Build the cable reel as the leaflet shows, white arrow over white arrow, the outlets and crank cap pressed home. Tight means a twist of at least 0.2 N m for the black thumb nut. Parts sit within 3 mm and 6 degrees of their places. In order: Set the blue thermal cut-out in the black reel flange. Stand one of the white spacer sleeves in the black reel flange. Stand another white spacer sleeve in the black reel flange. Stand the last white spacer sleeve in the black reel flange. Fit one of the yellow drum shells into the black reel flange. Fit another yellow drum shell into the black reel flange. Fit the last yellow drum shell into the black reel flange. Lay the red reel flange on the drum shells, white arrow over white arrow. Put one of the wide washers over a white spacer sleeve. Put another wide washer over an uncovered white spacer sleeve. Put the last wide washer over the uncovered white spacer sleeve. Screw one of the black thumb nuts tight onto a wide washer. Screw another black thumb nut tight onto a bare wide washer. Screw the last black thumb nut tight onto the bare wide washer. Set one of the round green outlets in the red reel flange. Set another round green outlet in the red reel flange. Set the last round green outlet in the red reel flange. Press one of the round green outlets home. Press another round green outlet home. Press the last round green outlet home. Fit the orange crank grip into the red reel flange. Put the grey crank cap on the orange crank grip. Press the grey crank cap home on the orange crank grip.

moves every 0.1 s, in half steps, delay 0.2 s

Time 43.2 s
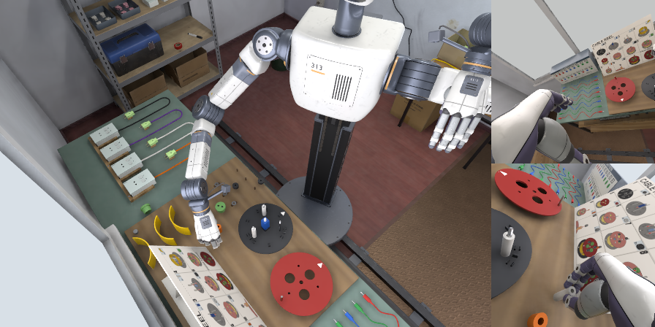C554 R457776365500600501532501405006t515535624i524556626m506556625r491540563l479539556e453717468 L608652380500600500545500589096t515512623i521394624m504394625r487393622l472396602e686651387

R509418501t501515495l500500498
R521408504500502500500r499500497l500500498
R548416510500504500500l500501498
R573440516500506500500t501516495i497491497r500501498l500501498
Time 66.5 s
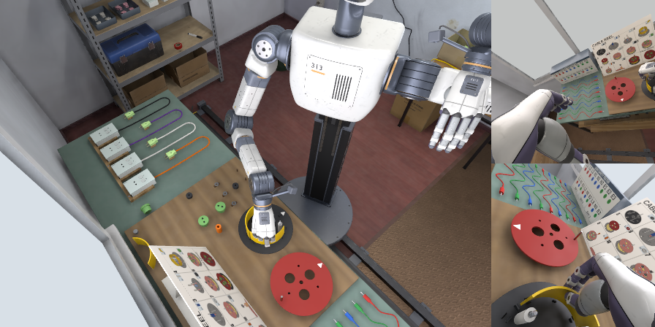C554 R505773363500600495504495400000t514540624i523551625m506553625r490543556l478542551e480735468 L608652380500600500545500589096t515512623i521394624m504394625r487393622l472396602e686651386

R500510500
R502510501
R502508501
hold
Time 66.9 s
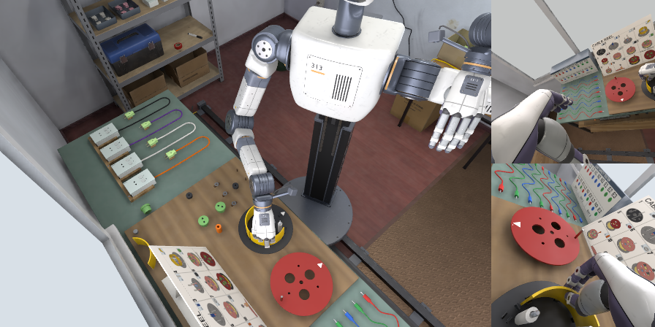C554 R505775363499600495503495400000t514540624i523551625m506553625r490543556l478542551e480735469 L608652380500600500545500589096t515512623i521394624m504394625r487393622l472396602e686651387

hold
Rt503515495i498491496m500493497
R500498500t501505499i499497499m500498499
Rt500499500i500501500m500501500
Rt500497500i500503500m500503500
Rt500495500i500505500m500505500
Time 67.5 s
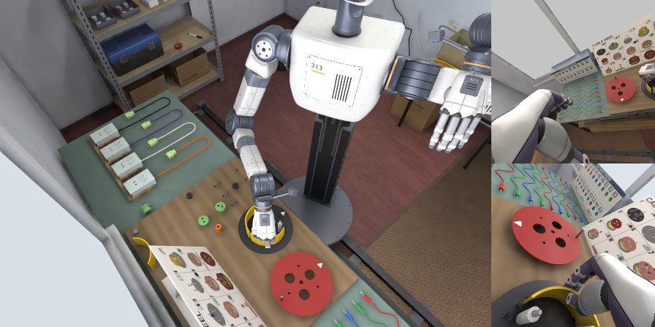C554 R505775363499600495503495400000t514539624i523552625m506554625r490543556l478542551e480736469 L608652380500600500545500589096t515512623i521394624m504394625r487393622l472396602e686651387

R500496500t501493500i501510500m500507500r500498504l501498503
R497470501t501495500i500508500r500499503l500499503
R491440504500502500500i500505500m500504500r500498506l500498505
R464430512500508500500t500499500r500499504l500499503
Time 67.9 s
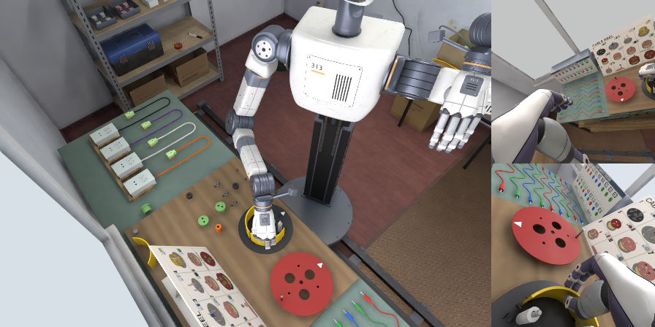C554 R505775363499600495503495400013t515533624i524560625m506560625r490542558l478541553e480736469 L608652380500600500545500589096t515512623i521394624m504394625r487393622l472396602e686651387

R436438523500514500500r500500504
R411464531503520499500r500500502l501500502
R399488535503522499500r500500502
R395502537503524499500r500500502l501500502
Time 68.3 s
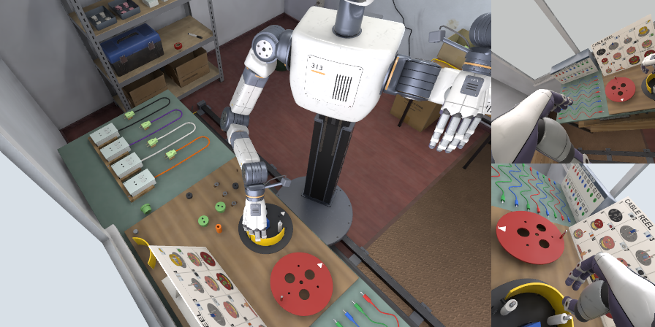C554 R496761367499600495496495400017t515531624i524563625m506563625r490541563l478539556e476734470 L608652380500600500545500589096t515512623i521394624m504394625r487393622l472396602e686651387

R394506536503524499500r500500502
R393504529502524501500l500500501
R392504524502524501500r500499501l500500501
R390504515500524500500
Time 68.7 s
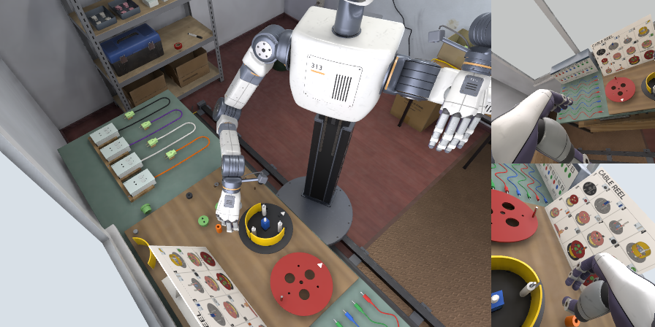C554 R473761374499600497479497402017t515531624i524563625m506563625r490541565l479539559e468730479 L608652380500600500545500589096t515512623i521394624m504394625r487393622l472396602e686651387

R391506506501522498500
R390504498503522499500e470480491
R389504491502522501500
R389504484500524500500
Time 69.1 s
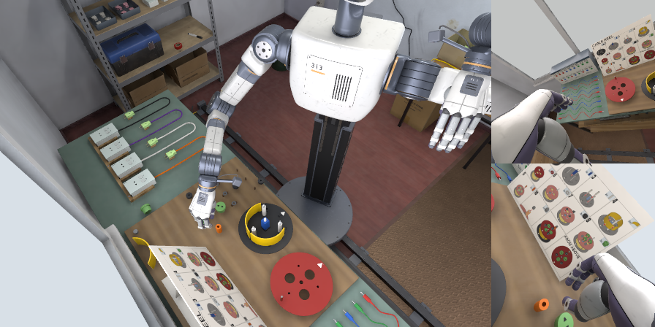C554 R450762377500600498463498407017t515531624i524563625m506563625r490540566l478539560e463727483 L608652380500600500545500589096t515512623i521394624m504394625r487393622l472396602e686651387

R392504476500522500500
R393502470502522501500
R397504468502520501500
R397504465500520500500
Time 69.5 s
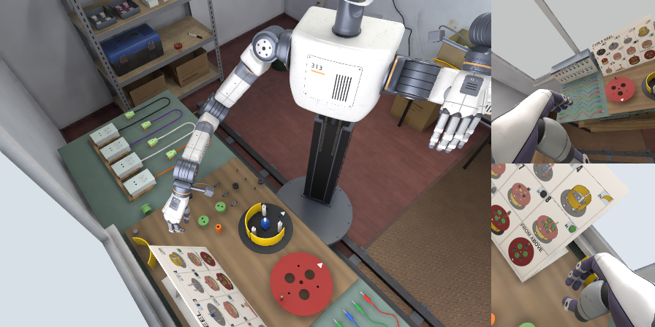C554 R426763373500600499448499415017t515531624i524563625m506563625r490540566l478539560e458723477 L608652380500600500545500589096t515512623i521394624m504394625r487393622l472396602e686651386

R397504465500520500500
R399508464500520500500
R411516469502518501500
R440530478502512501500
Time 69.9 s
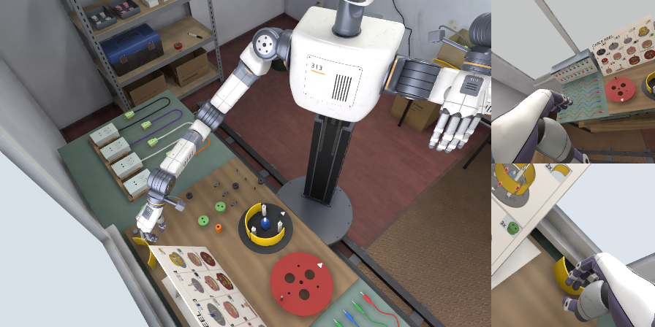C554 R404764366501600500436500423017t515531624i524563625m506563625r490540566l478539560e455718462 L608652380500600500545500589096t515512623i521394624m504394625r487393622l472396602e686651386

R473542490501506503500
R494532498
R500512500
hold
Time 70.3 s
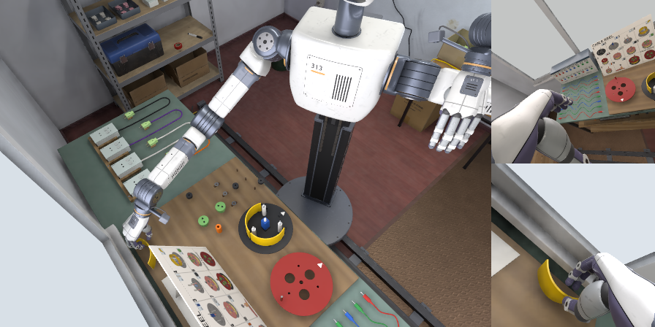C554 R394771363501600501430501429017t515531624i524563625m506563625r490540566l478539560e454712449 L608652380500600500545500589096t515512623i521394624m504394625r487393622l472396602e686651386

hold
R502508501
R502518504t500504500i500496500m500495500
R502524504
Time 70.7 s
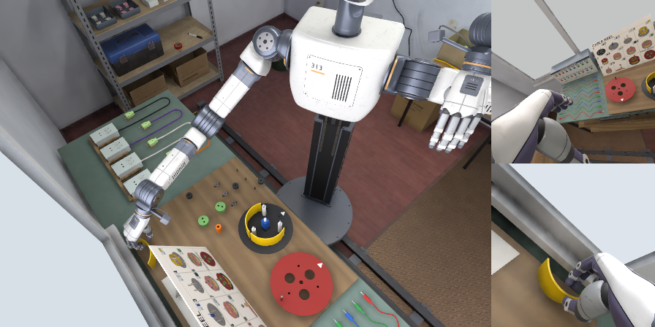C554 R394771362500600500430500429017t515531624i524563625m506563625r490540566l478539560e454712449 L608652380500600500545500589096t515512623i521394624m504394625r487393622l472396602e686651386

R500524500t500504500i500496500m500495500
R500518500t500504500i500495500m500495500
Rm500495500
R500502500t500504500i500495500m500495500
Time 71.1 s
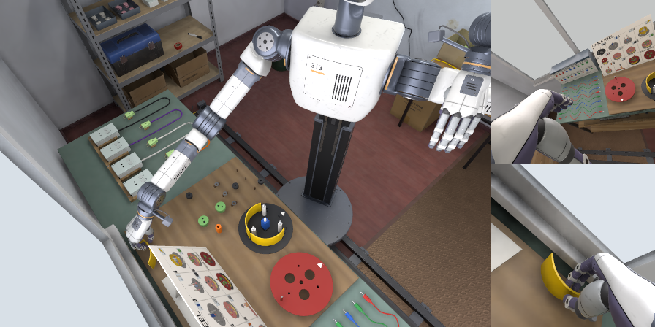C554 R394776363500600500430500429008t515535624i524558625m506558625r490540566l478539560e455713448 L608652380500600500545500589096t515512623i521394624m504394625r487393622l472396602e686651386

Rt500504500i500495500m500495500
Rt500503499i499499499m500498499
Rt501511496i498496498m499496497r500500498l501500498
Rt502519492i498493496m499492495r500500497
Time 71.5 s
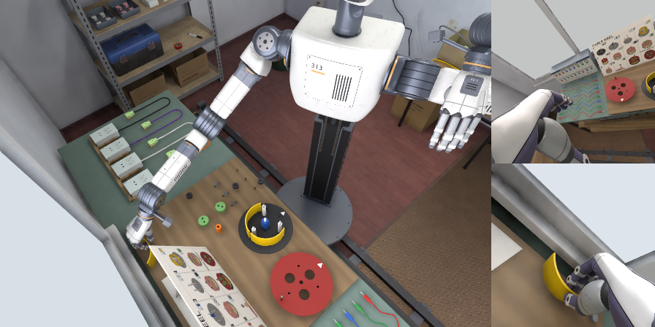C554 R394777363500600500430500429001t515537625i524554626m507553626r490540566l478539560e456713448 L608652380500600500545500589096t515512623i521394624m504394625r487393622l472396602e686651386

R502496501t502520492i498491496m499491495r500500497l501500497
R510474506i498490496m499490495r500500497
R525452513r500500497l501500498
R554452530r500500497l500500498
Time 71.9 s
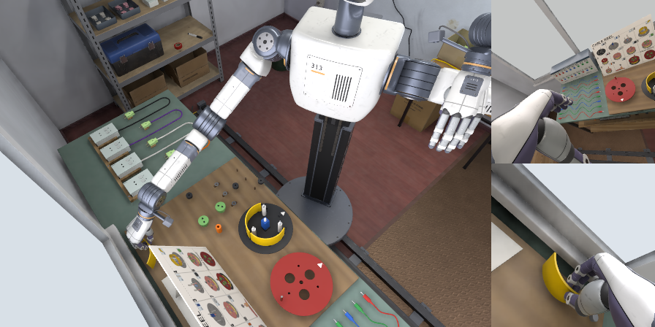C554 R394776363500600500430500429000t515539624i523554625m506553625r490540563l479539557e456713448 L608652380500600500545500589096t515512623i521394624m504394625r487393622l472396602e686651386

R582464546r500500497l500500498
R594474553
R596474554499498497500r500501497l500501498
R597476553e514522578
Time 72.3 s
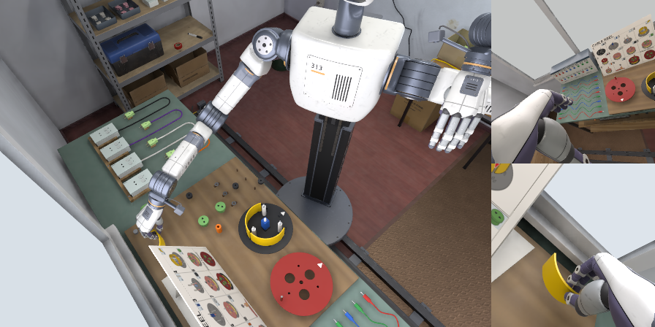C554 R407767370499600500430499429000t515539624i523554625m505553625r490540560l479539554e456719462 L608652380500600500545500589096t515512623i521394624m504394625r487393622l472396602e686651386

R597476553e514516571
R600476552r500501499l500501498
R598474551
R599474549
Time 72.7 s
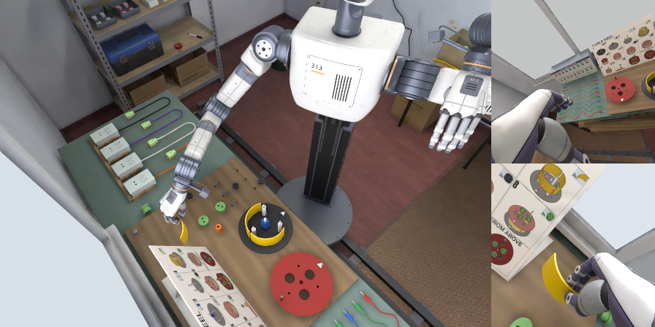C554 R428762381500600500431500428000t515539624i523554625m505553625r490541557l478540552e460725479 L608652380500600500545500589096t515512623i521394624m504394625r487393622l472396602e686651386

R601474543r500501499l500501500
R603474535
R604472531503498499500
R605472525
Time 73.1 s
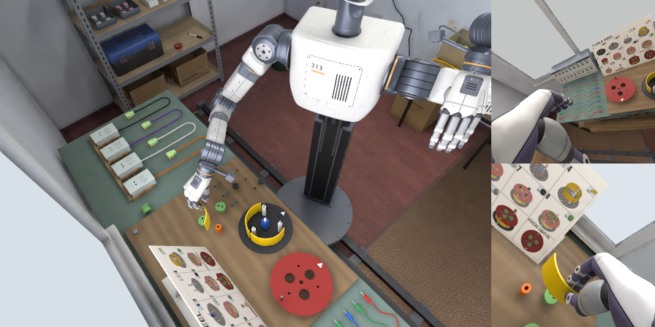C554 R449756391500600499431499428000t515539624i523554625m505553625r490542556l478542551e465728489 L608652380500600500545500589096t515512623i521394624m504394625r487393622l472396602e686651386

R608470517
R608470510
R608468505
R609468501e544522454
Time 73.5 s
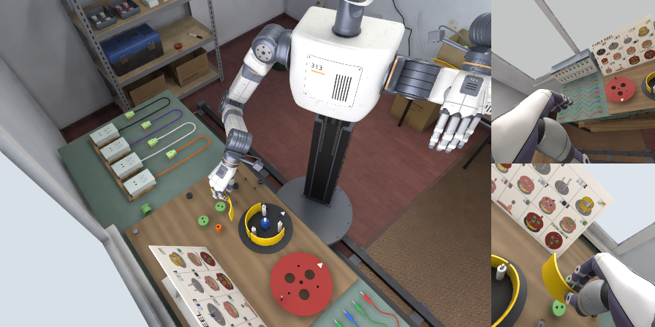C554 R471749396500600500431500428000t515539624i523554625m505553625r490542556l478542551e473732491 L608652380500600500545500589096t515512623i521394624m504394625r487393622l472396602e686651386

R608468495t501519492r499501499e544522445
R609470494500498500500
R604476493
R594498494
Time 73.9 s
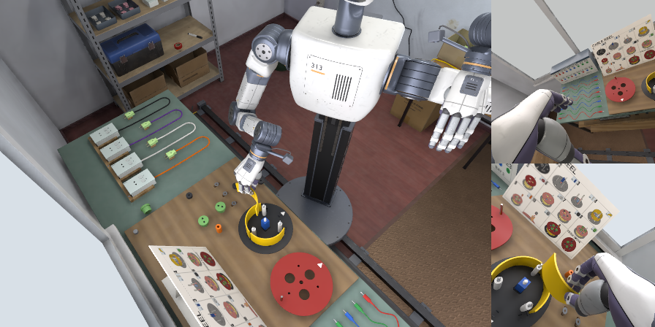C554 R494743396500600500431500427000t515539624i523554625m505553625r490543556l478542551e482737481 L608652380500600500545500589096t515512623i521394624m504394625r487393622l472396602e686651386

R579526496
R552552497
R524566499
R507566500e493500536
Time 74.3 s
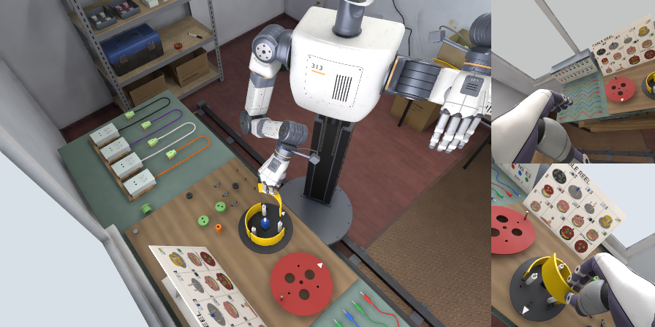C554 R513744395499600500432500427000t514539624i523554625m505553625r489543556l478542551e494740474 L608652380500600500545500589096t515512623i521394624m504394625r487393622l472396602e686651386

R500556500e488498530
R500534500
hold
R500500500
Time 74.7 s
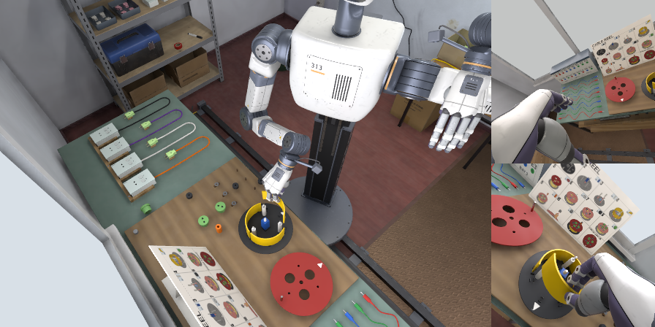C554 R514757395500600500432500427000t514539624i523554625m505553625r489543556l478542551e494741480 L608652380500600500545500589096t515512623i521394624m504394625r487393622l472396602e686651387

hold
R500500500498498499500
R500500500496494502500
R500502500493490507500
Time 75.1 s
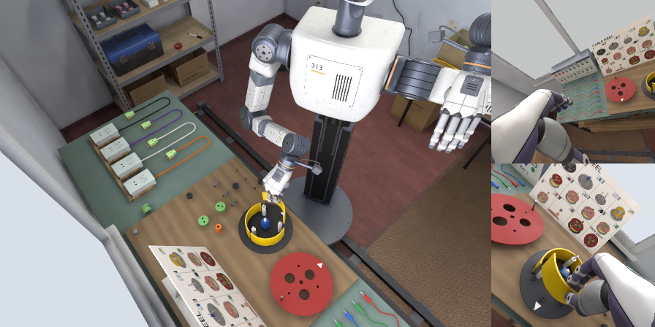C554 R514757395500600500432500427000t514539624i523554625m505553625r489543556l478542551e494741481 L608652380500600500545500589096t515512623i521394624m504394625r487393622l472396602e686651387

R501514498494490506500
R501528498496494502500
R502544501t500518492
R502552501
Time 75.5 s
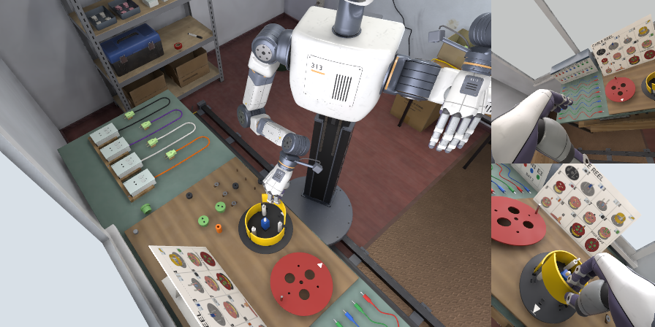C554 R514760394497600496436495423000t514539624i523554625m505553625r489543556l478542551e492740483 L608652380500600500545500589096t515512623i521394624m504394625r487393622l472396602e686651387

R500552500
R500544500e492498512
R500528500
hold
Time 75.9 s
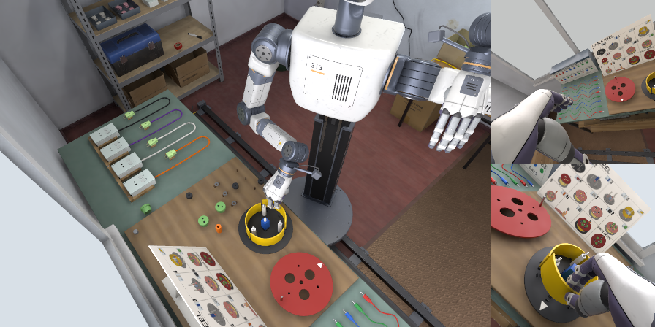C554 R514770395497600496437495423000t514539623i523553625m505553625r489543556l478542551e492740487 L608652380500600500545500589096t515512623i521394624m504394625r487393622l472396602e686651387

hold
hold
R500500500499502502500
R500502500495506504500
R502504501
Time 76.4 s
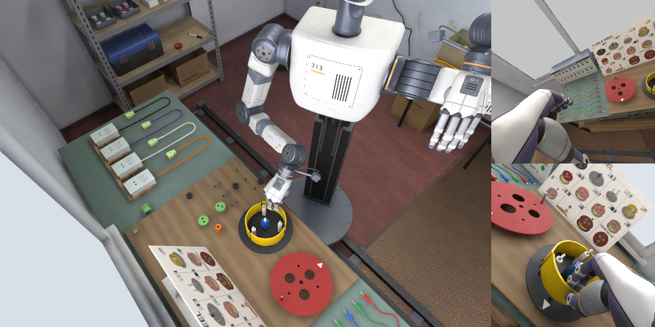C554 R514772394496600496437494423000t514539623i523553625m505553625r489543556l478542551e491739488 L608652380500600500545500589096t515512623i521394624m504394625r487393622l472396602e686651387

R502506501499502502500
R500510500
R498510499
R500510500
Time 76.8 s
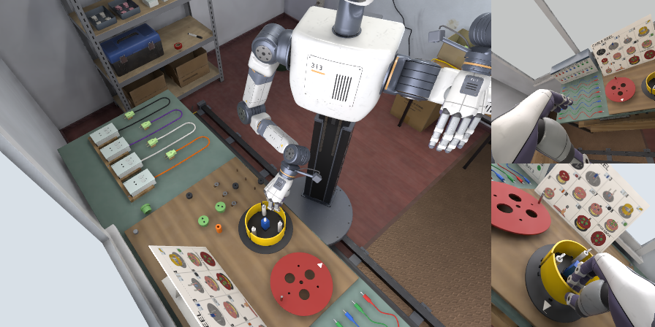C554 R515773394494600494435492425000t514539623i523553625m505553625r489543556l478542551e492740488 L608652380500600500545500589096t515512623i521394624m504394625r487393622l472396602e686651387

R500510500
R500508500
hold
hold
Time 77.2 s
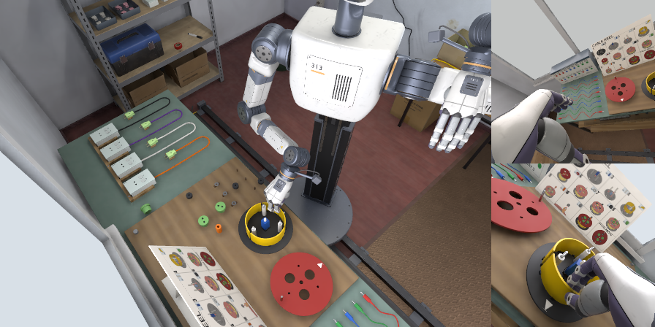C554 R514776394494600494435492425000t514539623i523553625m505553625r489543556l478542551e492740489 L608652380500600500545500589096t515512623i521394624m504394625r487393622l472396602e686651387

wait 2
R500500500t501514495i499493497m500492496
R500498500t500505499i500498499m500497499
Rt500499500i500501500m500501500
R500494500t500497500i500503500m500503500
R500470500501500498500t500496500i500505500m500505500
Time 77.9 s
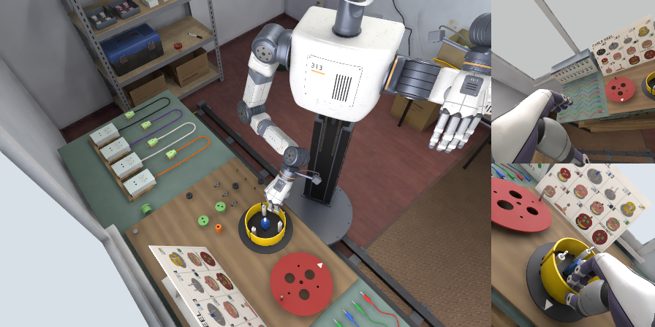C554 R514776394494600494435492425000t514538624i523553625m505553625r489543556l478542551e492740489 L608652380500600500545500589096t515512623i521394624m504394625r487393622l472396602e686651387

R500444500502500497500t500494500i500507500m500508500r500498504l501498503
R499436497506500494500t501495500m501506500r500499504l500499503
R498442496511500490500t501498501r500498507l500499504e501504465
R499464497
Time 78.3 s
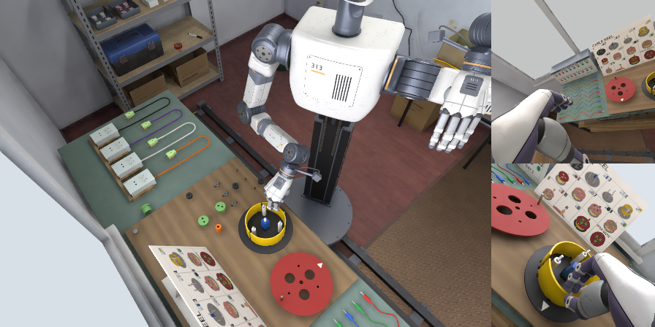C554 R514769395496600495435493425010t514534624i523559625m505559625r490542557l478541552e493740488 L608652380500600500545500589096t515512623i521394624m504394625r487393622l472396602e686651387

R498488499504500498500r500500503
Rr500500502l501498503
Rr500500502
R502500501l500500501
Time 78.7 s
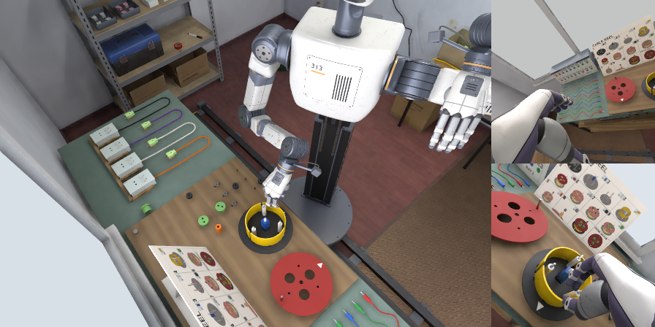C554 R514762394500600500435500424016t515531625i523562625m506562625r490540563l478540556e493740483 L608652380500600500545500589096t515512623i521394624m504394625r487393622l472396602e686651386

Rt500495500i500507502m500497497l500501500
Rt500482502i499521503m499486485
Rt500468501i496533501m499482468r500500501
Rt501464498i496534497m500487459l501500501
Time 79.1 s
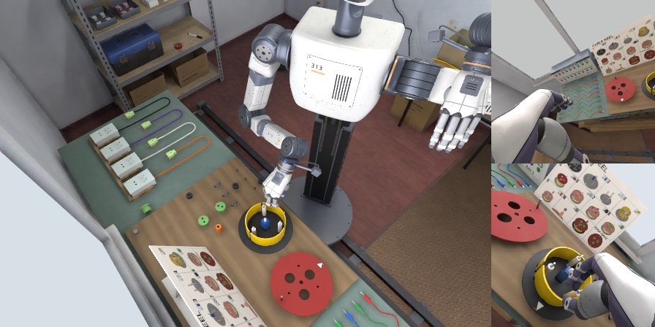C554 R514762394500600500434500424017t515531625i523564626m506561624r490540565l478539558e493740483 L608652380500600500545500589096t515512623i521394624m504394625r487393622l472396602e686651386

Rt501474496i494522496m501497472
Rt500487497i495509497m501500486
Rm501500494l500499501
Rm500500495
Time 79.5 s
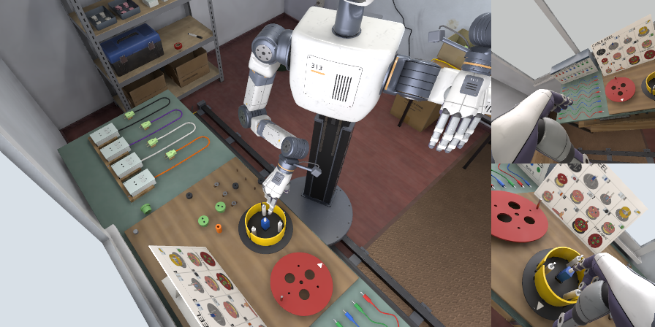C554 R514762394500600500434500424066t515492624i519603625m506543581r490540566l479540559e493740483 L608652380500600500545500589096t515512623i521394624m504394625r487393622l472396602e686651386

hold
Rm500500499e464490482
Re431480463
Re420472454
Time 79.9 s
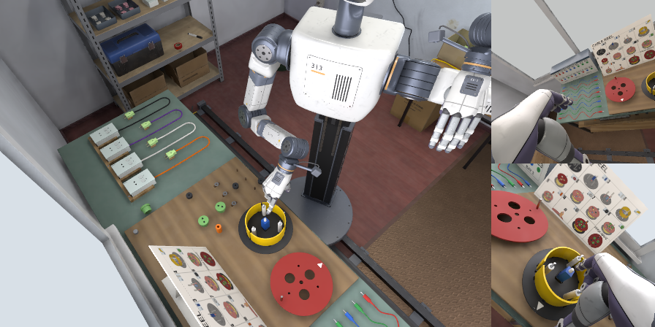C554 R514762394500600500434500424071t515488623i515604624m506544574r490540566l478539559e493740483 L608652380500600500545500589096t515512623i521394624m504394625r487393622l472396602e686651386

R498500499e426470453
Re430464450
Re435462449
Re441458448
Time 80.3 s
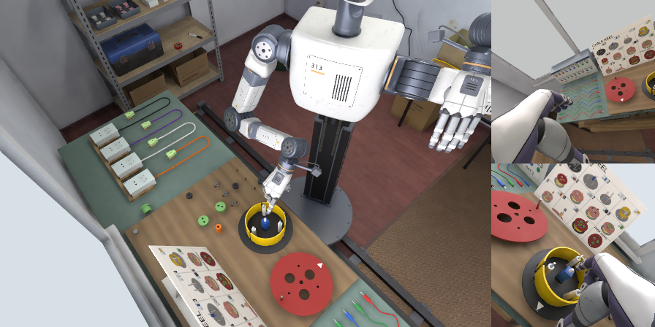C554 R514762394500600500434499425071t515488623i515604624m506543574r490540566l478539559e478735474 L608652380500600500545500589096t515512623i521394624m504394625r487393622l472396602e686651386

Re446456447
Re451454447
Re455452445
Re462450445
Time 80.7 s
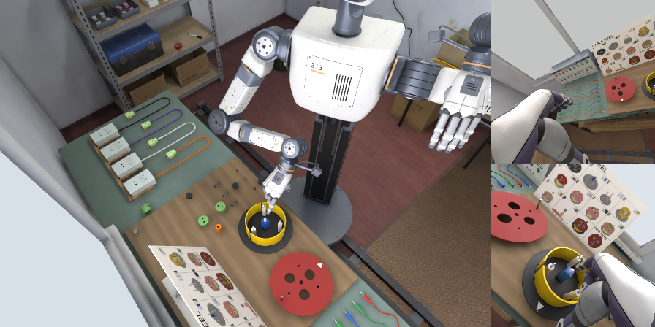C554 R515762394500600499434499424071t515488623i515604624m506543574r490540566l478539559e465727464 L608652380500600500545500589096t515512623i521394624m504394625r487393622l472396602e686651387

Re466446445
R504500493t500514501i500491501e476450444
R513506480501502498500t500516501i500488501e497470448
R523510460501504498500t500514500i500486500e524494451
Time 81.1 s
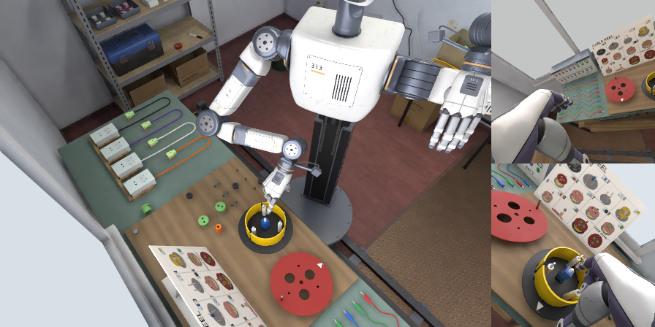C554 R514762394500600499434499425071t515488623i515604624m506543574r490540566l478539559e457716452 L608652380500600500545500589096t515512623i521394624m504394625r487393622l472396602e686651386

R538516437502506501500t500502500i500498500e549510446
R549518420500506500500t500510500i500490500m500500498r500500499l501501499e565516439
R554520411500508500500t500506500i500496500m500500499r501500500l501500500e572514439
R554522411500508500500t500512500i500489500m500500499r500500498l501500499e577510440
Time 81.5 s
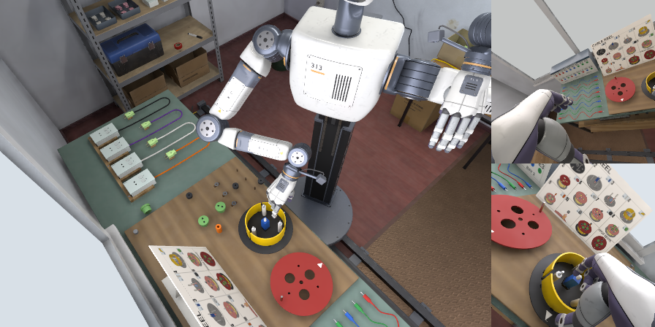C554 R519764386500600500432500426048t515504624i515590625m506543574r490540566l478539559e461713441 L608652380500600500545500589096t515512623i521394624m504394625r487393622l472396602e686651386

R554522411500508500500t500498500i500501500m500500501r500500501l500500501e581504445
R553522410498508499500r500500501e583500449
R553522413498508499500r500500501e586496451
R553522413498508499500e591492451
